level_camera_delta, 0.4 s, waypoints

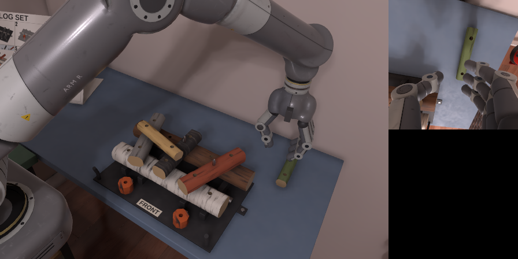R 258 534 592, 3 100 -2, 92 -3 -39, 40, tips 0 -33 176, 30 31 178, 0 31 178, -30 31 178. Base. Camera 640, 2 64 77, 100 -3 0

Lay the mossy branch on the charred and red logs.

R542545502500515498499t500500500i500500500m500500500r500500500 B500500500
